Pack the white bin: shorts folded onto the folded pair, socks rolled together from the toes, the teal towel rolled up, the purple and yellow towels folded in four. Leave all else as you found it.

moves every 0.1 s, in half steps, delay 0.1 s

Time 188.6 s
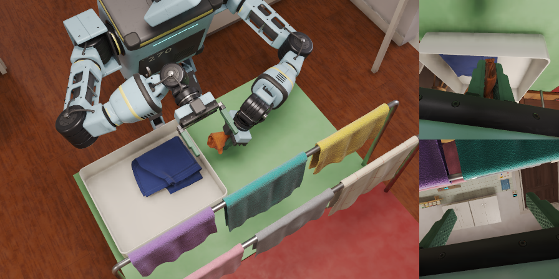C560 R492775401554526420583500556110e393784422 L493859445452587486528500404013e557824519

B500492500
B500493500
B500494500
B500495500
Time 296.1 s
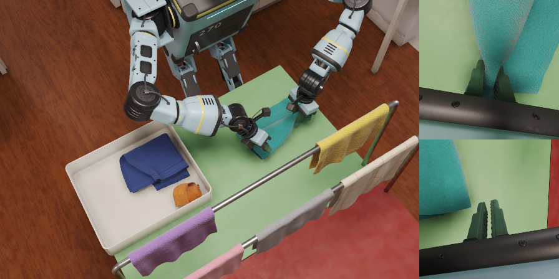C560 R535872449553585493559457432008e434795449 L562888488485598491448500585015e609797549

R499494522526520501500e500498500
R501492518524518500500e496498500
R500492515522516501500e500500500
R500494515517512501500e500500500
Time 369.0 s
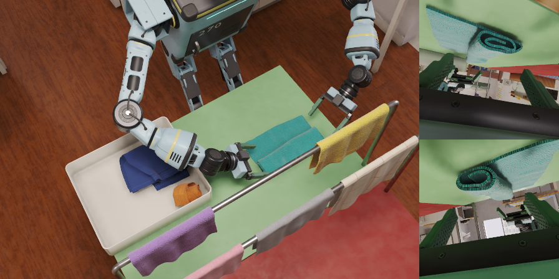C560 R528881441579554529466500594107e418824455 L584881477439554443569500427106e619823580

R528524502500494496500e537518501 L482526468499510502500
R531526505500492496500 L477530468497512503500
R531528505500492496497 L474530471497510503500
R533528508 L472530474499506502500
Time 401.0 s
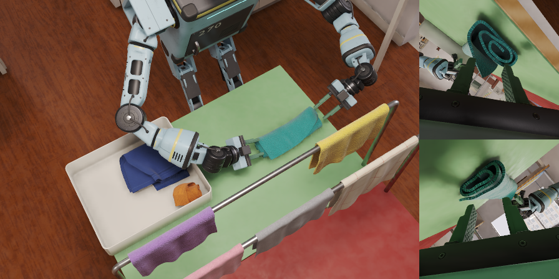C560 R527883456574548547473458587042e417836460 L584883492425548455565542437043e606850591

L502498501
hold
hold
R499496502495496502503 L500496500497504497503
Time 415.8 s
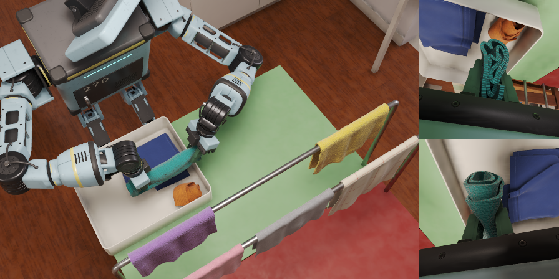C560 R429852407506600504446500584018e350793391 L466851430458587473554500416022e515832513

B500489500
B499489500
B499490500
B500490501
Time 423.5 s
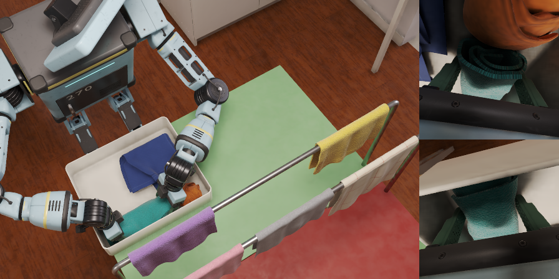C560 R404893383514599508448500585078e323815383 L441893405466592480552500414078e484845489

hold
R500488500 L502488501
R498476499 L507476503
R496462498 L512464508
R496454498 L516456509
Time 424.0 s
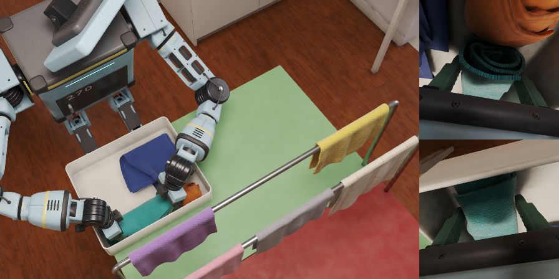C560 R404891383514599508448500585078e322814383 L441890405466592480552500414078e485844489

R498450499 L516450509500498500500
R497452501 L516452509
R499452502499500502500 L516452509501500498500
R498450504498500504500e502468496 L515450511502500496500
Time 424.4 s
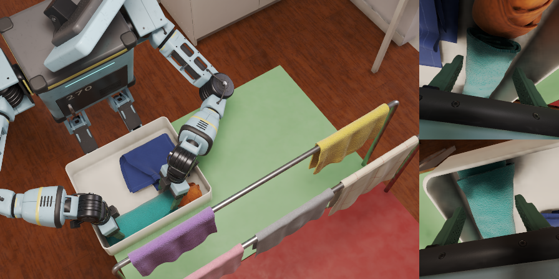C560 R404880382514599508448500585078e320809382 L445880407467592479553500415078e489840490

R498450505498500504500 L516450514502500496500
R495452506498500504500 L516452514503500497500
R495454506498500504500 L514452513503500497500
R495454506498500504500 L511454514502500496500
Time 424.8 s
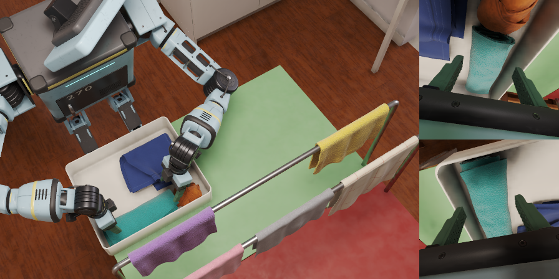C560 R403869384511599507448500585078e320803382 L448869410469593481553500415078e493835491

R497462507498500504500 L510462511
R498474505 L509474509503500499500
R498488504 L505486504
R500496500
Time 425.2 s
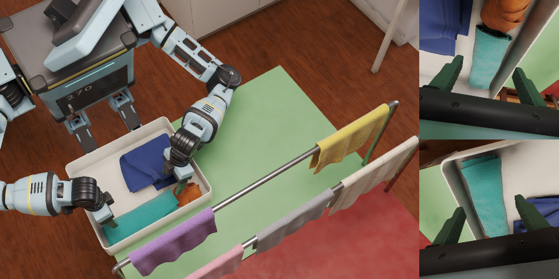C560 R402861385509599505448500585078e320799382 L450861413471594482553500415078e495830491

hold
hold
R508504493500500500496 L506504492500500500495
R515508485500500500487 L514508484501502498486
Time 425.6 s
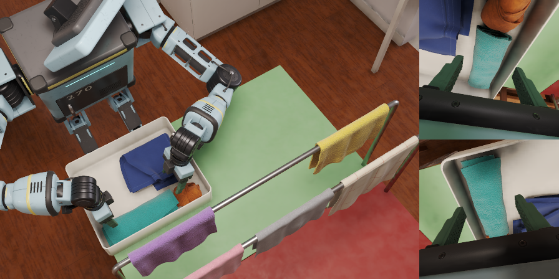C560 R402860385509599505448500585078e320798382 L451860413471594482552500415078e495830491

R526512477 L524512476
R534516469500502500488 L530516467501502498489
R534520467 L533522466500502496500
R533522466499502502491 L530524467500502496490
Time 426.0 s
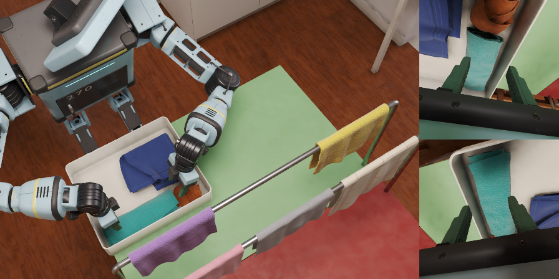C560 R407863380509599506449500586053e325800382 L455863408471594483551500414054e494829488

R529526469 L525528469502502496500
R524534471498500499492 L520534470502500495492
R520540476 L513540475502500495500
R513544482e518514504 L510544483502500496500
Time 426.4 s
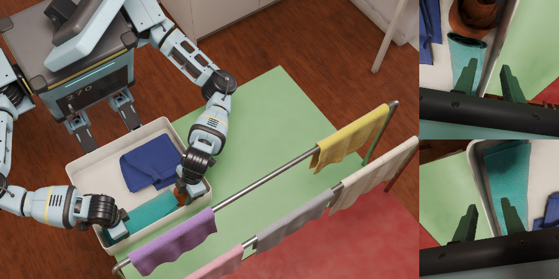C560 R414869374508599506449499586036e333803382 L461869401474595485550500414036e491829483

R506548492 L506548492
R502546496 L501548498
R500540500 L500540500501500498500
R500528500500500500497 L500528500
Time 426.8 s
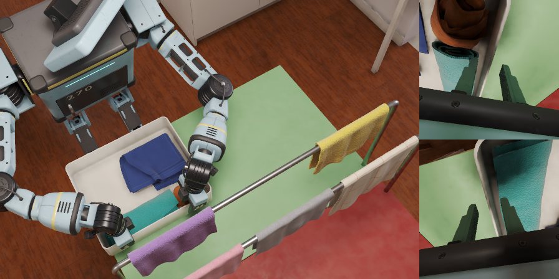C560 R416879371509599505449500586036e336808383 L462879398476596486550500414036e488832482

R500514500 L499514502
hold
R500500500
hold
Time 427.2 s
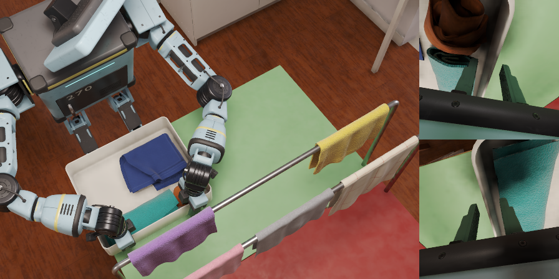C560 R416883371508599506449499586033e337810383 L462883398476596486550500414036e487833482

L501500498
hold
hold
hold
R500500500500500500493 L500500500500500500493
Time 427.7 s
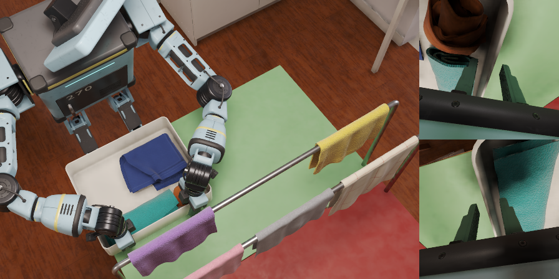C560 R416883371509599506449500586033e337810383 L463883398476596486550500414036e487833482

hold
R500500500500500500493 L500500500500500500493
L500500500500500500493
R500500500500500500493 L500500500500500500493
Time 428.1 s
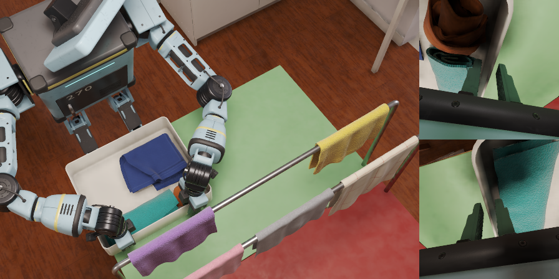C560 R416883371509599506449500586019e337810383 L463883398476596486550500414024e487833482

L500500500500500500493
R500500500500500500495 L500500500500500500493
L500500500500500500494
R501500498500500500497 L500500500500500500496
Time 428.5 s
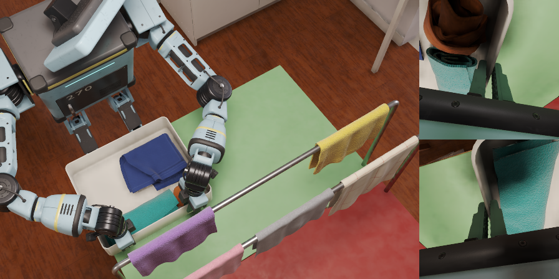C560 R416883371508599506449499586005e337810383 L463883398476596486550500414010e487833482

L500500500500500500497
hold
R500500500500500500504
L500500500500500500497
hold
hold
L500500500500500500504
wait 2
R505500498 L504500500
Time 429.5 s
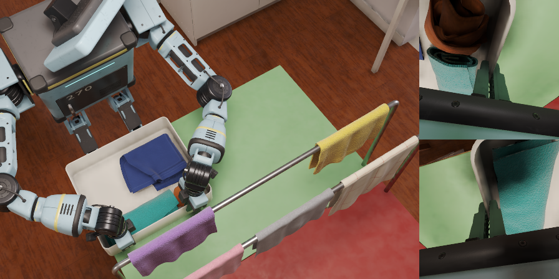C560 R416883371509599505449500586004e337810383 L462883398476596486551500414004e487833482

R508500497 L507500499
R512498497 L512500497
R517498497 L517500497
R518498495 L517500497
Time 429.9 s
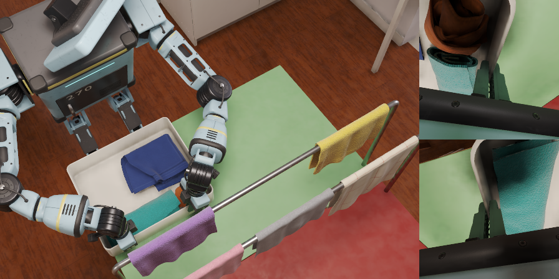C560 R418883371508599506449499586004e339810384 L464883398476596486551500414004e487833482

R517498497 L516500498
R517498497498500499500 L516500498
R518498495 L516500498500500500500
R518498495 L517500497
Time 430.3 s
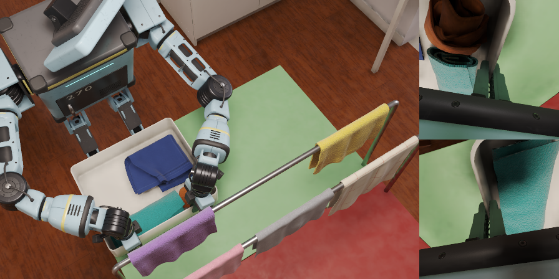C560 R421883370508599506449499586004e343810385 L468883397476596486551500414004e487832482

R518498495 L517500497
R518496495 L516500498
R518496495 L516500498
R518496495498500499500 L516498498
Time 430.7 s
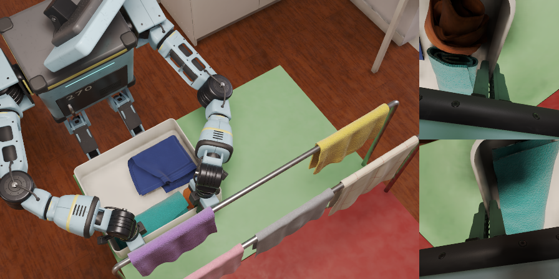C560 R425883369508599506448499586004e347811386 L472883396477596486552500414004e488831481

R516496494 L516498498500500500500
R516496494 L516500498
R516496494 L516500498
R513496495 L514500498
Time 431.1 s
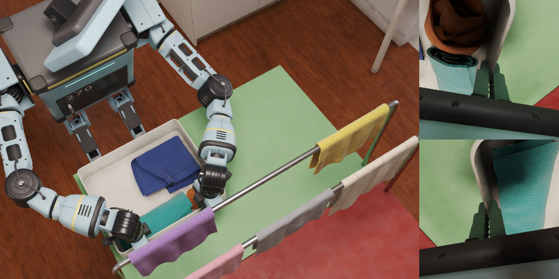C560 R429883368508599506448499585004e351811387 L475883396477596485552500415004e488830481

R511496496 L509500500
hold
hold
hold
R501496498498502499526 L499500502500502500526
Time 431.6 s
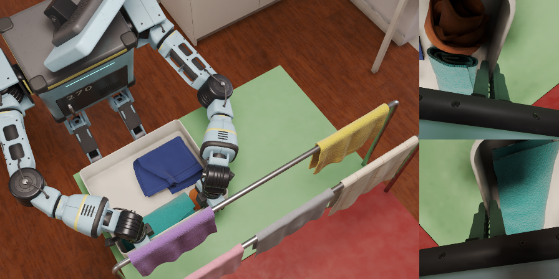C560 R430883368509599506448500585004e354811388 L477883395477596485553500415004e488830481

hold
R499500502 L500500500
hold
hold
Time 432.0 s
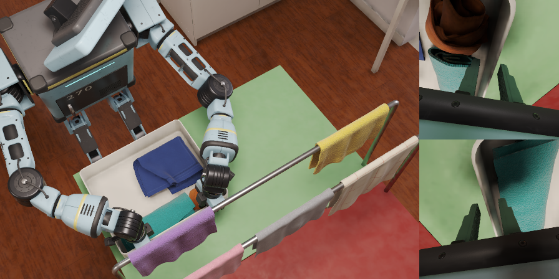C560 R431883368509599505448500586030e353811388 L477883396477596485552499415030e488830481

hold
R500500500
hold
L500500500
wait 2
R500482500 L504482502
R497460501503498499504 L507460503500500500504
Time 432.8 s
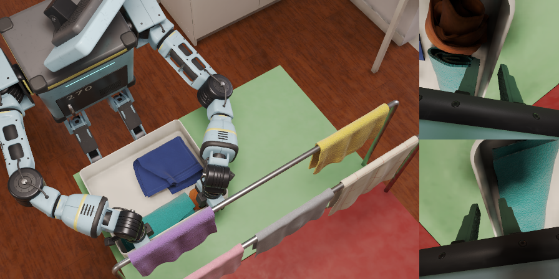C560 R430883368509599505448500586030e353811388 L477883396477596486552500414030e488830481

R495438502504498495500 L508438506498500504500
R490430507505500494504 L503428512498500505504
R480426520508500488500 L493426525496498509500e525492527
R467432535512500483504 L480430539495500511504
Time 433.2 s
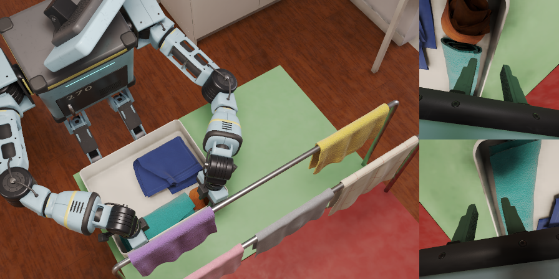C560 R429868368513599508448500585038e349805386 L478869398474595484552500415038e492825483

R457436542512500483500 L473434549495500511500
R454440545512500483504 L471438555493500510504
R455440546512500483500 L470440557492500512500
R455440548512500483504 L470440557493500515504
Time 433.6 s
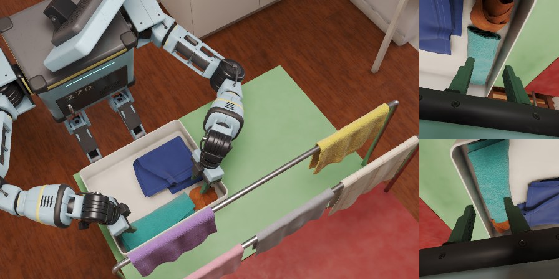C560 R419854377526595515448500585046e331801382 L472854409467592479552499415046e498826493

R453442547513500482500 L473442556493500515500
R451444546515500481503e418492507 L473442556493500515503
R449444545516500479500e415492512 L472442558493500515500
R450446543513500480500 L474446558493502515500
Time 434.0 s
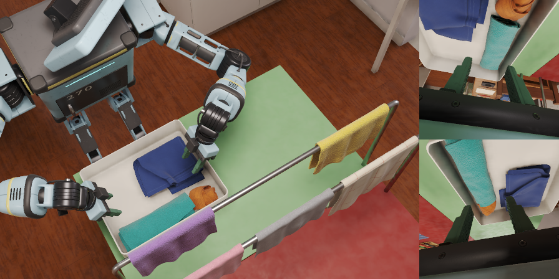C560 R409841387539589524448500585053e313799382 L466841422458587474553500415053e504825504

R459458538512498483500 L479458547494502513500
R470472528509498489500 L485472533496500509500
R485486513505500494500 L493486516498500505500
R497496503503500497503 L498494504498500504503
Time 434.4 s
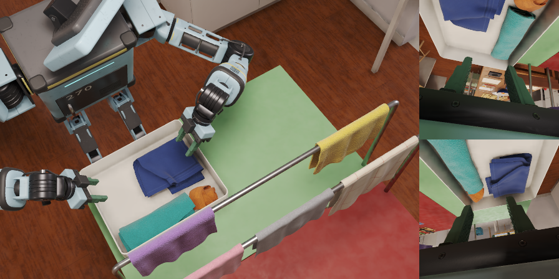C560 R400833394549582530448500585053e298799386 L462833431452582470552500415053e507825512

hold
hold
hold
hold
hold
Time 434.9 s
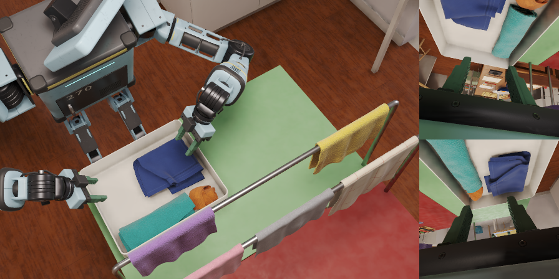C560 R400833394549581531448500585056e297799386 L462833431451582470552500415056e507825513

R505496502501500498500
R512488508504502495500
R518478514509502491500e503492499
R524470520513502486500e503488499
R531460523516504483500e505490498
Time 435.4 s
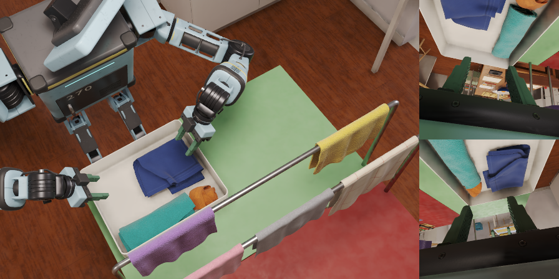C560 R403830396553578533448499586056e298799386 L462833431451582470552500415056e507825513

R537450525522506481500e505490498
R542438528525508478500e505490498
R545428527529510476500e510488498
R546418525532512473500e507484499
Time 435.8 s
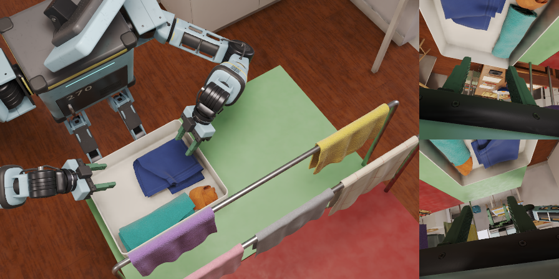C560 R411819402564564542451492587056e299796385 L462832431451582470552500415056e507825513

R547408521537514471500e507482499
R547400517539516472500e507480499
R547394508544520471500e507482499
R543390497547524473500e509480500
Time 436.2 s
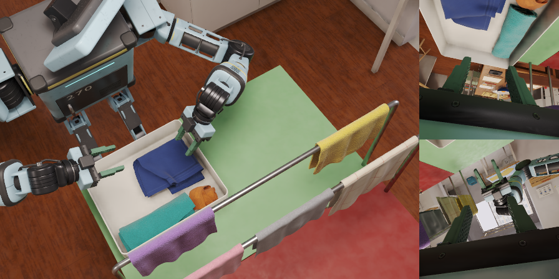C560 R421799407580537548457478588056e301792385 L462833431451582470552500415056e507825513

R540392485549526474500e509480500
R536392474550528476500e509480500
R532400462553530480500e511476500
R528408451554534483500e513474501
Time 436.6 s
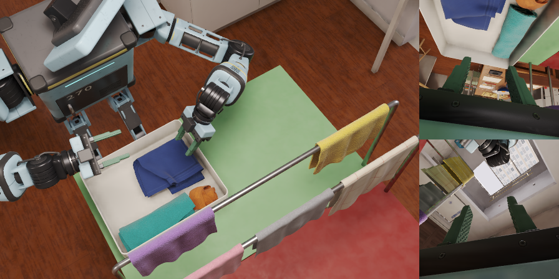C560 R430775404592504539467453582056e303787385 L462833431451582470552500415056e507825513

R523420440555536485500e508474501
R517438433557536490500
R512454429555538494500
R506472428555540499500e510476502
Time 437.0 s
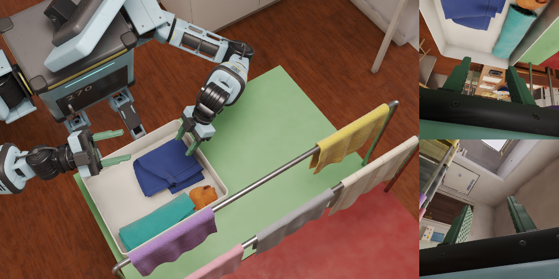C560 R436756392598483511480424562056e306780386 L462833431451582470552500415056e507825513

R502488428554540502500e508472506 Le500498500
R495502434551538508500e507468508
R489520440550538511500e510472507
R484528449546538514500e506474507
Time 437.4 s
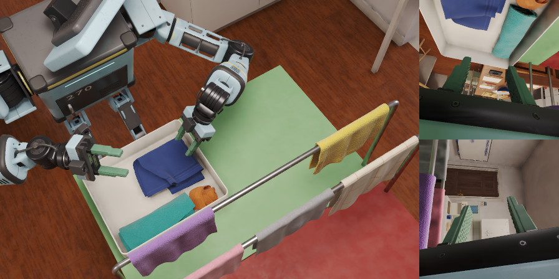C560 R437753376596488475496405530056e307774387 L462833431451582470552500415056e507825513

R479538460545536516500
R473544468542534519500
R469542477537530519500
R467546485535528520500
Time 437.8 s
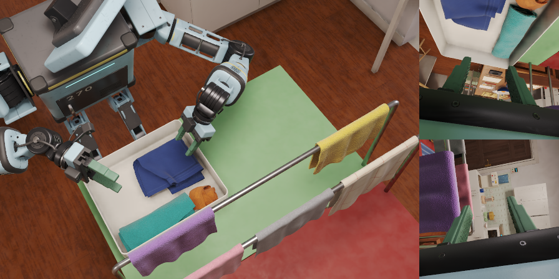C560 R432761367586512450511401495056e309768388 L462833431451582470552500415056e507825513

R466544493530526520500
R468540499526522520500
R468536503524518520500
R469532506520516518500
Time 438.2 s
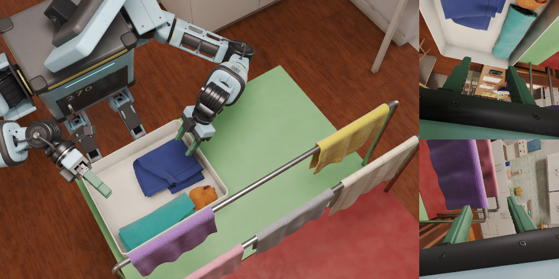C560 R425770365572537441522408469056e310764390 L462833431451582470552500415056e507825513

R473526507515514515500
R479520508512512512500
R484514506511508509500
R489510504506504507500
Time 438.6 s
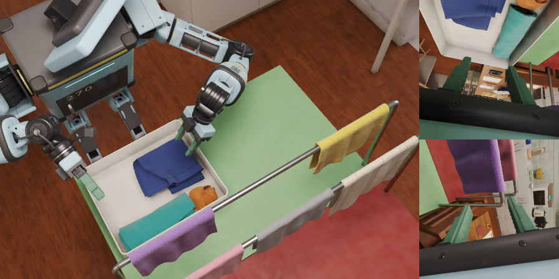C560 R419776366560553440528416454056e310762391 L462833431451582470552500415056e507825513

R495504502503502503500
hold
hold
hold
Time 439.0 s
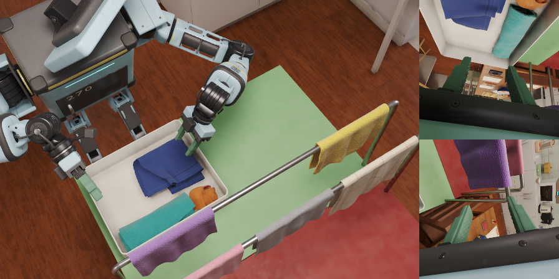C560 R418778367557557440530418451056e310762391 L462833431451582470552500415056e507825513

hold
L496496498
L488490497498502505500
L479484493496502509500e500492496
L470478489496502514500e502488495
